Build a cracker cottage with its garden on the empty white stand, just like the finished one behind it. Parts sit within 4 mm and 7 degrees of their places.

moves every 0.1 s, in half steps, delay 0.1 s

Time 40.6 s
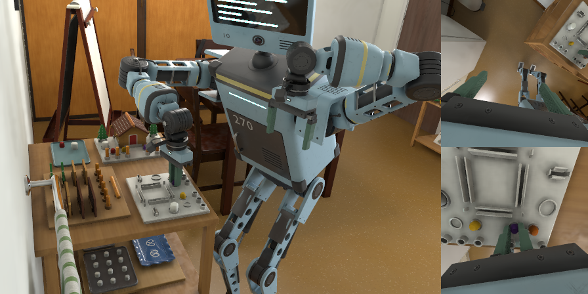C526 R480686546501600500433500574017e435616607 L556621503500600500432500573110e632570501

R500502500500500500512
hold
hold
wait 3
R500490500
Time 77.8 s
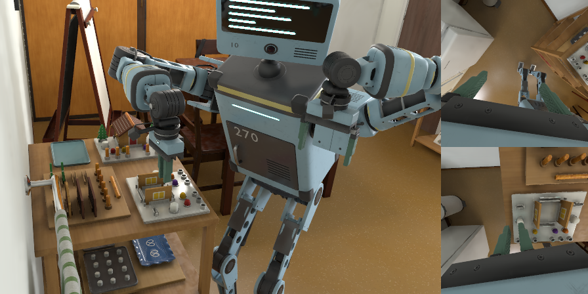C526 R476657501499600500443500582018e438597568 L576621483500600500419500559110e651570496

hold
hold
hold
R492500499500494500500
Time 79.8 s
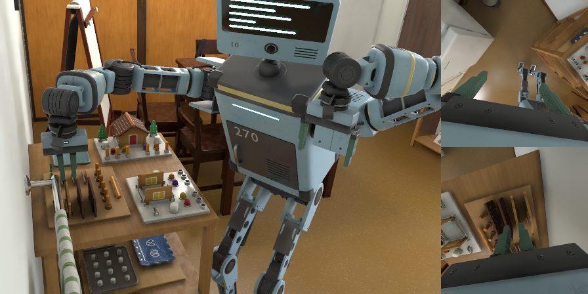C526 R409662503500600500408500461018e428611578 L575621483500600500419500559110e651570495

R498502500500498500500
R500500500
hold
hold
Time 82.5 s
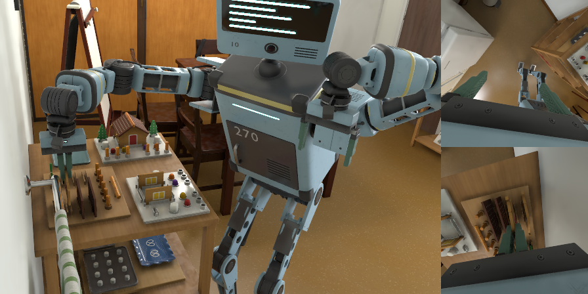C526 R408660503499600500409499459006e428610578 L576621483500600500419500559110e651570495

R543452520e490468534
R567472531
R590488542
R607494548
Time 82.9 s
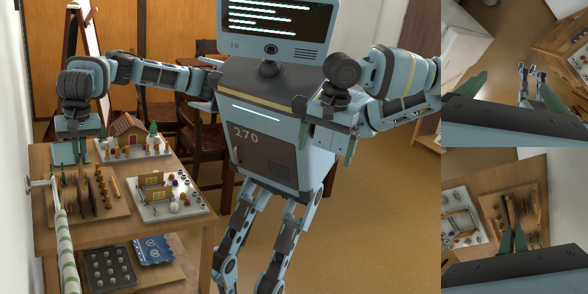C526 R420651508499600500409499459006e427604583 L576621483500600500419500559110e651570495

R618500551e487494542
R622500552e492490533
R622500554e497484525
R620500554
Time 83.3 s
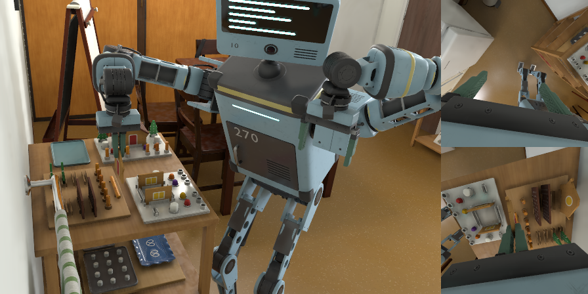C526 R445651519499600499409499459006e424603593 L576621483500600500419500559110e651570495

R618504551
R611510548
R592518538
R568524529
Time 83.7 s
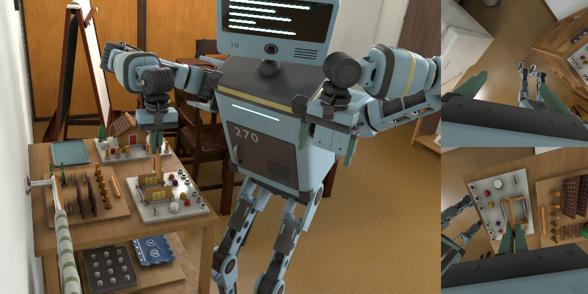C526 R469652530499600500409499459006e424600594 L576621483500600500419500559110e651570495

R543522516
R521514507e503496494
R508508503500500500500
hold
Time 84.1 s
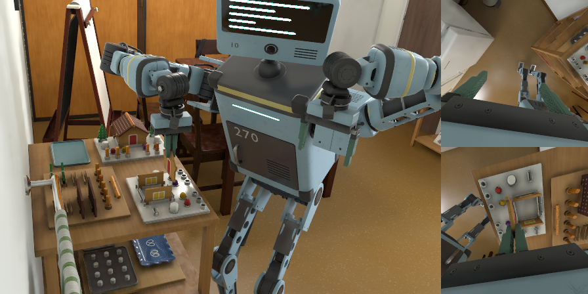C526 R477656533500600500409500459006e425600591 L576621483500600500419500559110e651570495

hold
hold
hold
R500504500
R502510502500502498500
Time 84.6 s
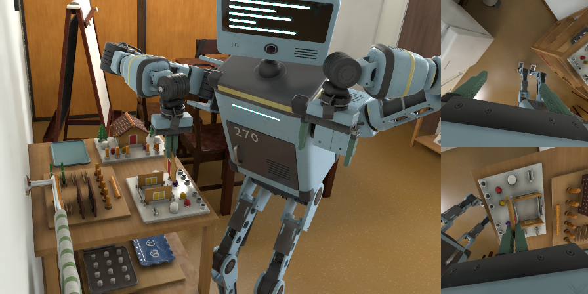C526 R477656534500600500409500459006e425600591 L576621483500600500419500559110e651570495

R502520502
R500532500
R498546498
R498556498
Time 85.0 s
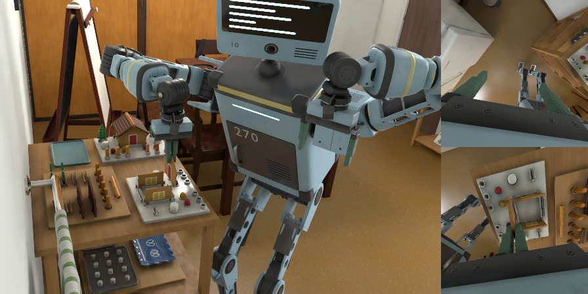C526 R477661534501600500409500460006e425602591 L576621483500600500419500559110e651570495

R498552498
R498540500
R498526500
R500516500
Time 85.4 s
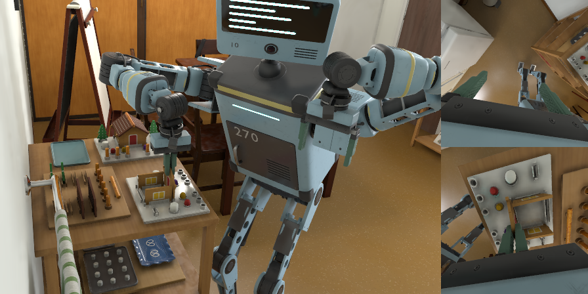C526 R477671534501600500409501460006e424608590 L576621483500600500419500559110e651570495

hold
hold
R500502500500500500511
hold
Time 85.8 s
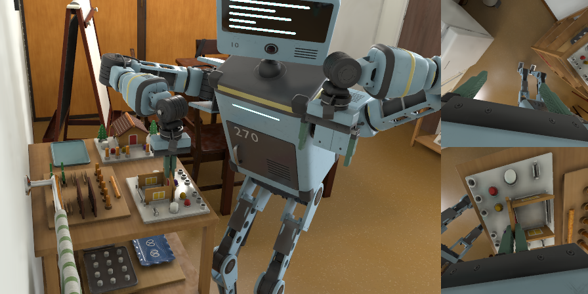C526 R477672534501600500409500460006e423609590 L576621483500600500419500559110e651570495

hold
hold
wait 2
R500488500
R500474500e503478504
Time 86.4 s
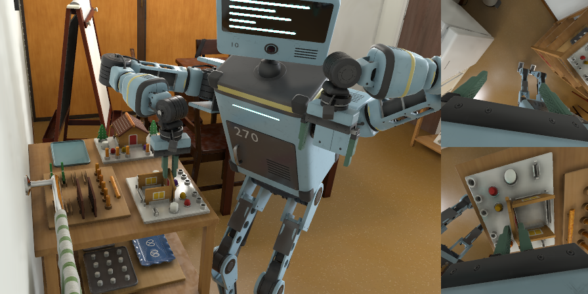C526 R477672534501600500409501460017e423609590 L576621483500600500419500559110e651570495

R500460500
R496452499
R483458494
R464470485500500500504
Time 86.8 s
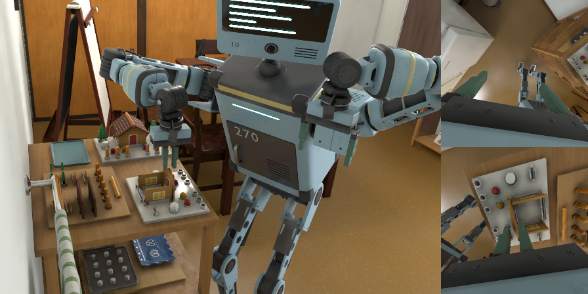C526 R476664533501600499409500460017e424604591 L576621483500600500419500559110e651570495

R436484472500500502500
R412494461
R393500452e495510511
R382502447498500502500e498508500
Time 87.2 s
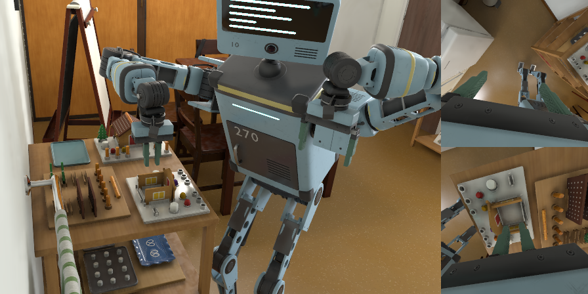C526 R461661527500600500409500460021e423605594 L576621483500600500419500559110e651570495

R376500446e499508494
R375500444499498504500e504506481
R375500444499498504500
R377500444
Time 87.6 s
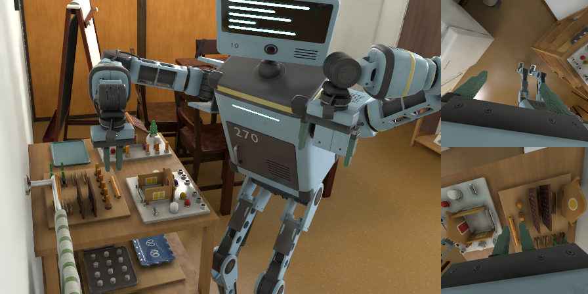C526 R434661515498600499409498459021e423606593 L576621483500600500419500559110e651570495

R382502445
R390506448499500504500
R410512458497500504500e523506442
R429520467
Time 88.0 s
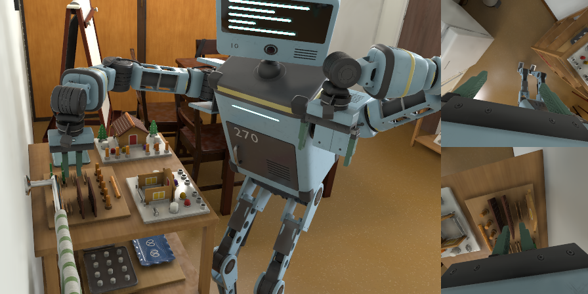C526 R410662504496600499409496459021e426610582 L576621483500600500419500559110e651570495

R455518478
R476520487
hold
hold
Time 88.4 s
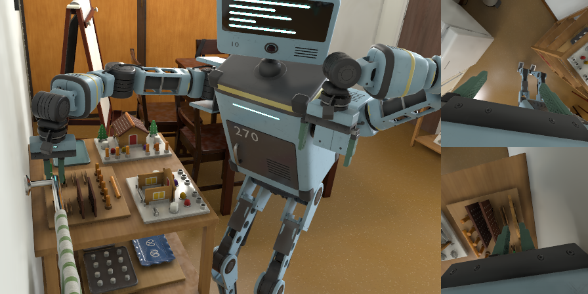C526 R401665500495600498409495459021e430612574 L576621483500600500419500559110e651570495

hold
R500500498
hold
hold
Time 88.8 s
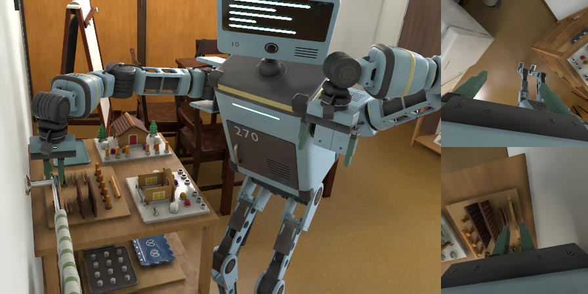C526 R401665500495600498409494459021e430612574 L576621483500600500419500559110e651570495

hold
R500504500
R500510500
R500522500500502502500
R500530498
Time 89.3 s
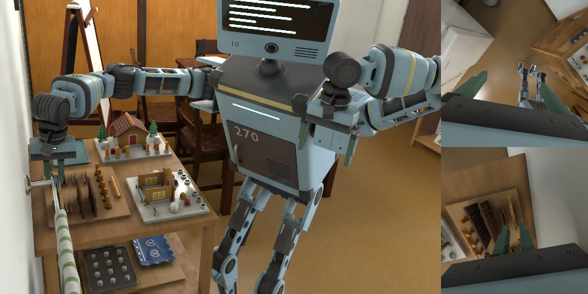C526 R401666499495600498409494459021e430612574 L576621483500600500419500559110e651570495

R500532500
R500526500
R500514500
hold
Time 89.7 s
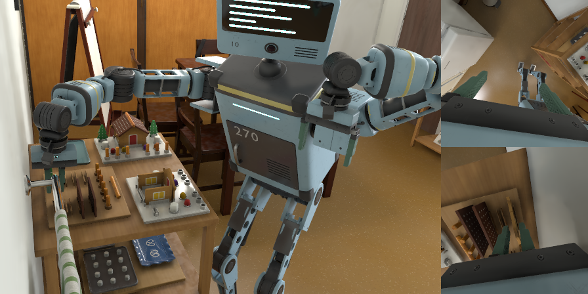C526 R401672499494600498409494460021e430615574 L576621483500600500419500559110e651570495

R500500500
R500500500500500500486
hold
hold
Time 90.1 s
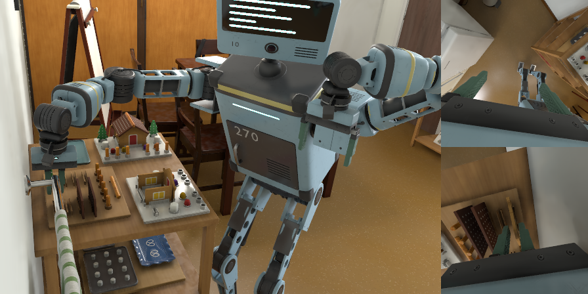C526 R401673499494600498409494460013e430616574 L576621483500600500419500559110e651570495

hold
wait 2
R500494500
R500488500
R500480500
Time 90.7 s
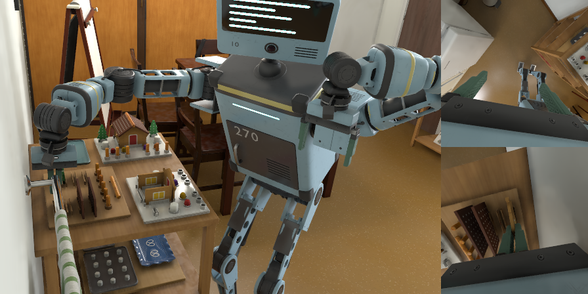C526 R401672499494600498409494460005e430615574 L576621483500600500419500559110e651570495

R500472500
R506448503
R517426508502500498500
R537418517e495452525
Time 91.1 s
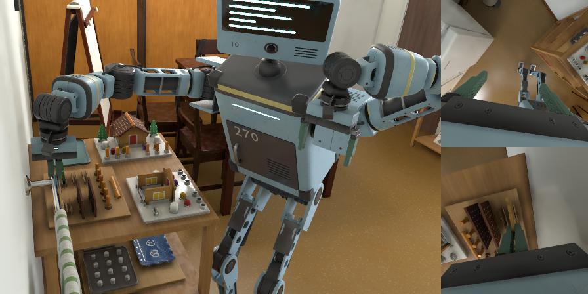C526 R402663500494600498409494460005e430612574 L575621483500600500419500559110e651570495

R560424528
R586446541502500498500
R607466548
R618488555501498496500e481486557
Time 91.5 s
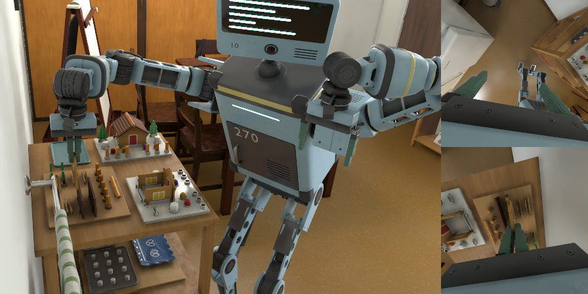C526 R417650506496600498409495460005e427604582 L576621483500600500419500559110e651570495

R623498556e486488548
R622506554501500496500e490496534
R616514551503500496500e493498525
R594524542
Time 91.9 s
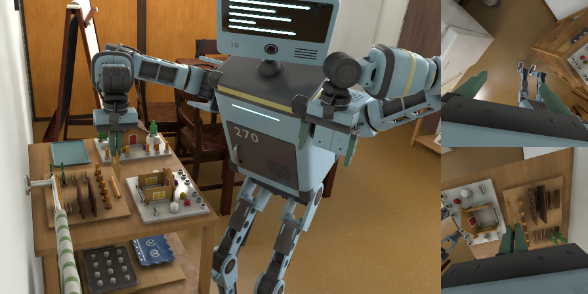C526 R443650518498600499409497459005e424602593 L576621483500600500419500559110e651570495

R571532531
R545528518
R523518509
R510510503
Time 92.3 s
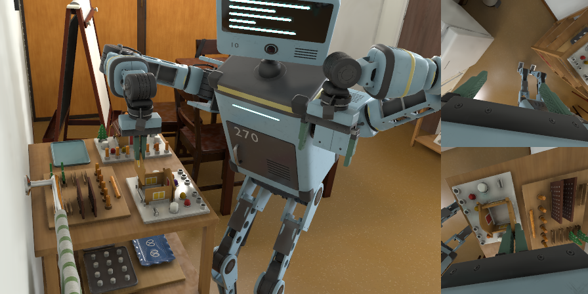C526 R456655524499600500409499459005e423602594 L576621483500600500419500559110e651570495

R502504502502500498500
hold
R500500500
hold
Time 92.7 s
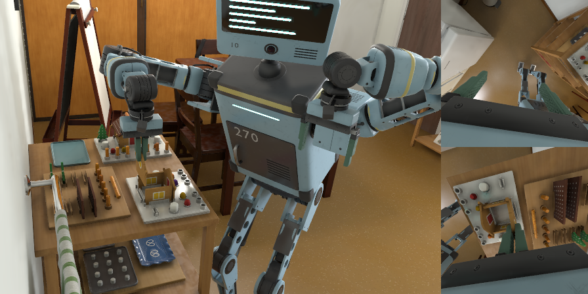C526 R456656524500600500409500459005e423603594 L576621483500600500419500559110e651570495

hold
R498504498498500498500
R494510497
R494522499
R498532498500502500500
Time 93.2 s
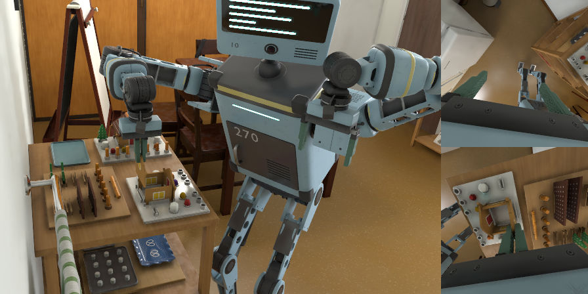C526 R456657524501600499409500459005e423604595 L576621483500600500419500559110e651570495

R502546500
R502554500e497518496
R500552500
R500542500
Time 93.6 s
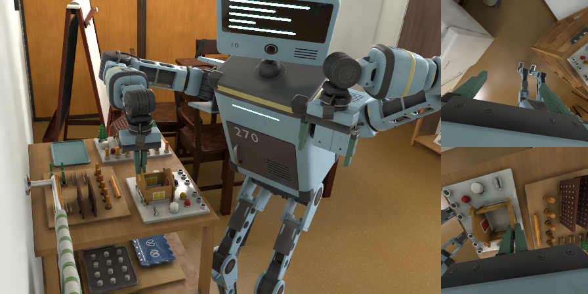C526 R456667524501600500408501460005e422608594 L576621483500600500419500559110e651570495

R500528500
R500516500
hold
hold
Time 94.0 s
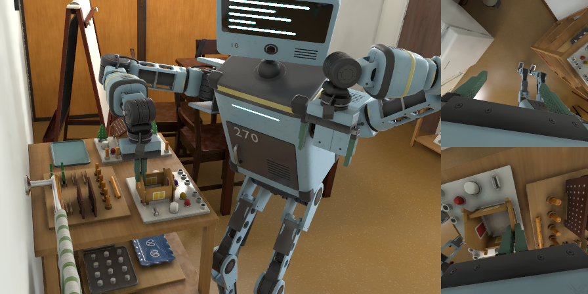C526 R456672524501600499409500460006e422611594 L576621483500600500419500559110e651570495

R500500500500500500512
hold
hold
R500500500
hold
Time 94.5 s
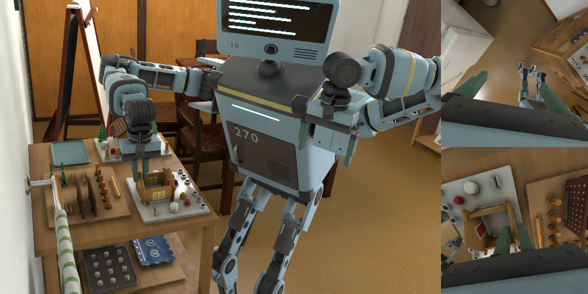C526 R456673524501600499409500460018e422611594 L576621483500600500419500559110e651570495

hold
hold
hold
hold
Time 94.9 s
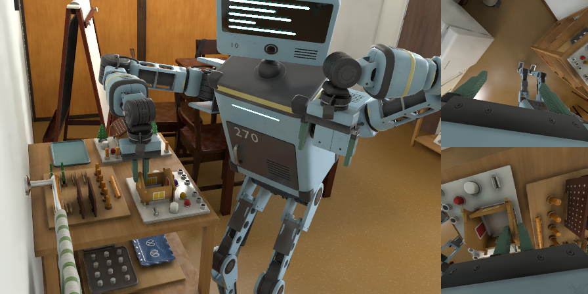C526 R456673524501600499409500460018e422611594 L576621483500600500419500559110e651570495

hold
R500498500
R500488500
R500476500
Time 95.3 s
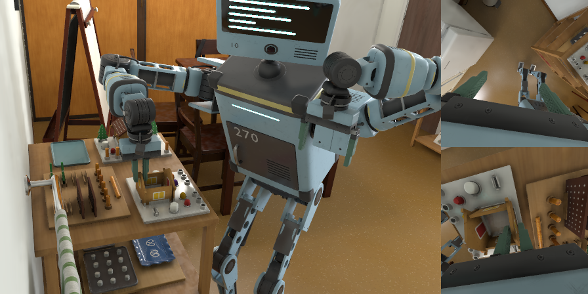C526 R456672524501600499409500460018e422611594 L576621483500600500419500559110e651570495

R500464500
R498460502
R488466504
R473476506
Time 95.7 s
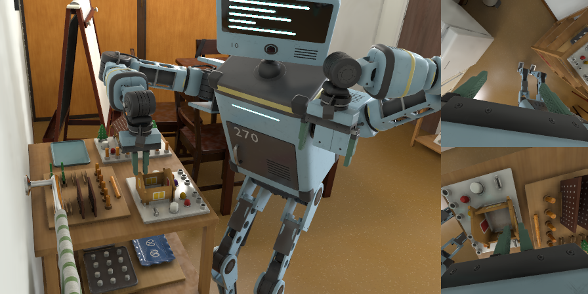C526 R456666524501600499409500460018e422608595 L576621483500600500419500559110e651570495

R443490512e492496531
R416496519e492502543
R392500525e491506552
R377500529
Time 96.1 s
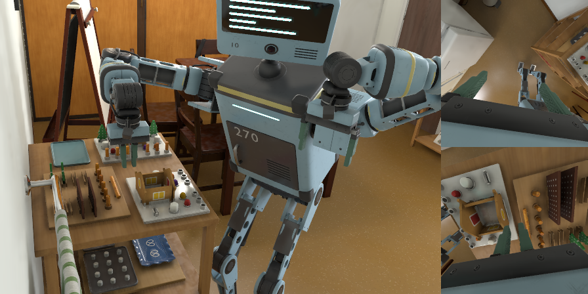C526 R445662526501600499408500460018e421607601 L576621483500600500419500559110e651570495

R369500530
R367502530
R369506528
R378512526e497506508
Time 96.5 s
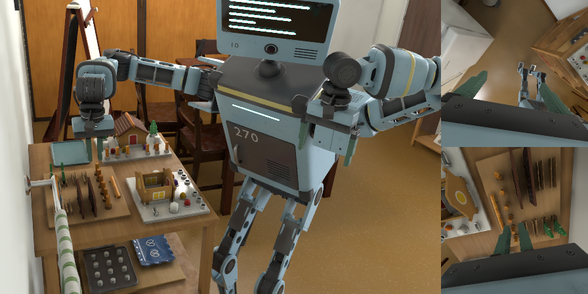C526 R417662532501600499409500460018e419610610 L576621483500600500419500559110e651570495

R400520522500498502500e500504500
R425526514
R454522506
R476520505
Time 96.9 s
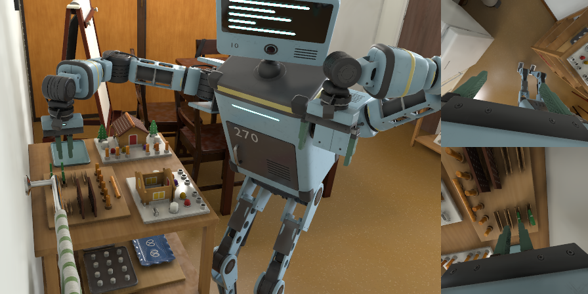C526 R395666537500600500409500459018e419612611 L576621483500600500419500559110e651570496

R492508501
R498502500
hold
hold
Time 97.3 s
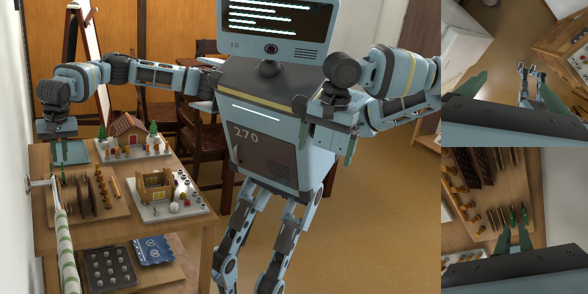C526 R392669538500600500409500459018e419613611 L576621483500600500419500559110e651570495

hold
R504504501
R508510503500502500500
R506522501
R502530500
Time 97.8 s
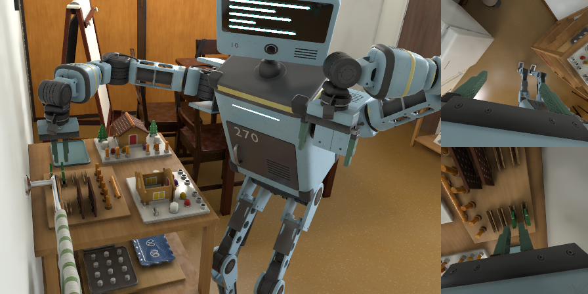C526 R393670538500600500409500460018e419614611 L576621483500600500419500559110e651570495

R500530500
R500522500
R500512500
hold
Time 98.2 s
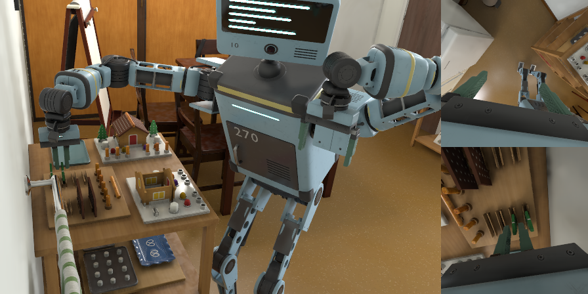C526 R393676538500600500409500460018e419616611 L576621483500600500419500559110e651570495

hold
R500500500500500500490
hold
hold
hold
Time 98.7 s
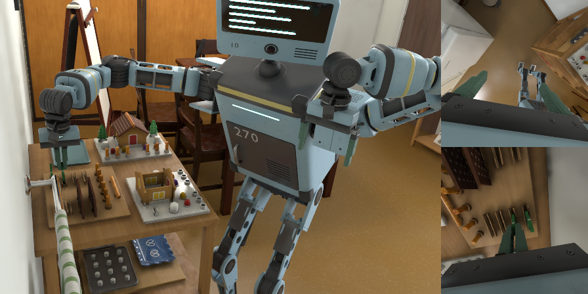C526 R393676538500600500409500460006e419616611 L576621483500600500419500559110e651570495

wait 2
R500494500
R500486500
R500480500
R500472500
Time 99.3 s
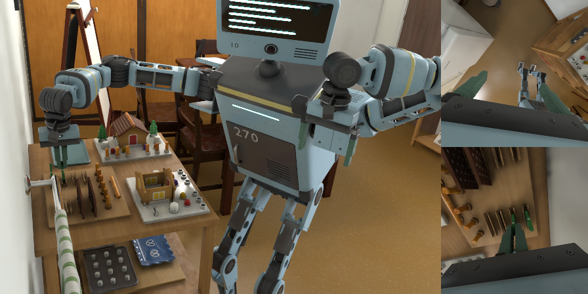C526 R393674538500600500409500460006e419616611 L576621483500600500419500559110e651570495

R506450497
R515430494e504466499
R536424485
R561432474
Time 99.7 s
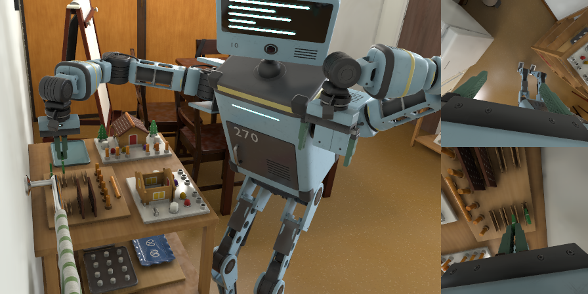C526 R394664538500600500409499460006e419612611 L575621483500600500419500559110e651570495

R585454460
R605474454
R616490448e509480460
R622496445
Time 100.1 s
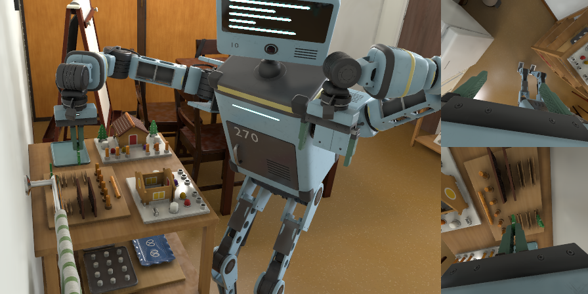C526 R411654530499600500408499460006e420607607 L576621483500600500419500559110e651570495

R624498443500498500500
R624500445
R624500445e524486424
R622502445e530482423
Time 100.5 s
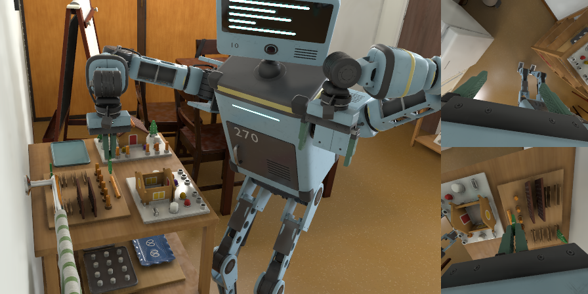C526 R438653518499600500409499459006e423604594 L576621483500600500419500559110e651570495

R614504448e534486423
R605514454e535496427
R580534463e526510442
R553552475e518520457
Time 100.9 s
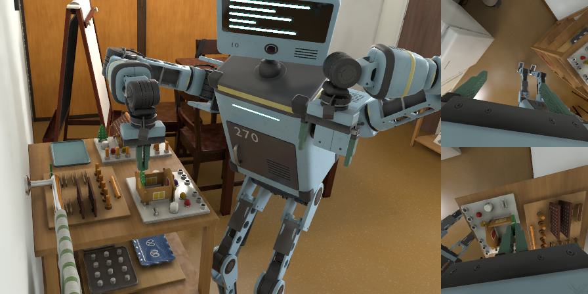C526 R463655508499600500409499459006e430601578 L576621483500600500419500559110e651570495

R529560488e509526475
R513554494e502526486
R504538497e501518492
R500524500500500500500
